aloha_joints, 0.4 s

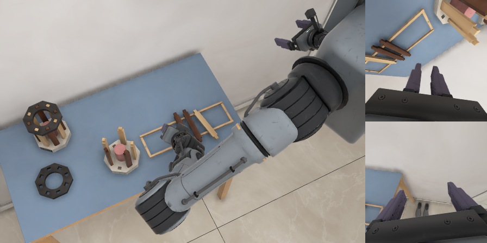R joints -49 -8 -1 129 9 -28 163, 317 -263 287, 77 -14 -62, -6 -99 15, 94. L joints 25 62 -95 104 25 -27 14, 377 266 180, 66 -23 -71, 71 47 52, 25. Torso joints 683. Base. Camera -79 687 1493, 30 -33 -90, -70 -71 2
[0.430, 1.079, -1.651, 1.823, 0.440, -0.471, 0.243, 0.26, -0.848, -0.141, -0.019, 2.255, 0.158, -0.494, 2.848, 1.00, 0.683, 0.000, 0.000, 0.000]

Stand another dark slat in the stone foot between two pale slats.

[0.244, 0.910, -1.582, 1.687, 0.595, -0.407, 0.648, 0.26, -0.849, -0.140, -0.018, 2.255, 0.157, -0.494, 2.849, 1.00, 0.683, 0.000, 0.000, 0.000]
